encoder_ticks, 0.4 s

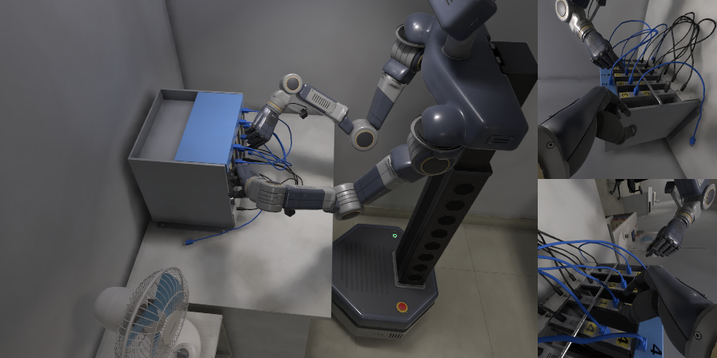R joints -42 38 42 92 19 -84 -106, 579 -4 259, 69 7 -72, -6 100 3, 7, tips 19 32 124, 16 63 126, 7 45 63, -10 43 56, -22 42 51. L joints 2 40 25 87 41 -102 -115, 594 211 283, 70 -8 -71, 6 100 -6, 9, tips 15 -30 124, 15 -64 125, 7 -43 74, -10 -40 66, -22 -39 59. Torso joints 631. Base. Camera 391 948 1234, 8 -63 -77, -99 -11 -2
1574,2477,2525,3097,2260,1091,840,7,19,32,124,16,63,126,7,45,63,-10,43,56,-22,42,51,2069,2502,2332,3033,2511,892,734,9,15,-30,124,15,-64,125,7,-43,74,-10,-40,66,-22,-39,59,631,0,0,2048

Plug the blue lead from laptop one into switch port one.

1546,2487,2502,3294,2195,944,966,11,15,29,124,15,66,126,6,44,71,-10,41,63,-21,40,57,2090,2545,2323,2980,2496,905,725,9,16,-30,124,15,-64,125,7,-44,74,-10,-40,66,-21,-39,59,631,0,0,2048
